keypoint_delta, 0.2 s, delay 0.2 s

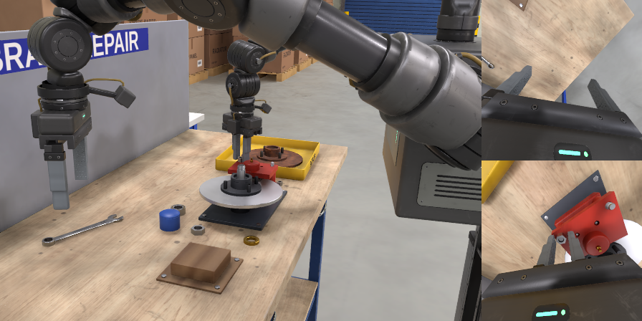R 13 431 1364, 0 100 0, 75 0 -66, 25. L -247 273 699, 0 100 0, 7 0 -100, 110. Base. Camera 544, 1 31 95, 100 -3 0

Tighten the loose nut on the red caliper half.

R500500500490501462510501539 L500500500 B500500500
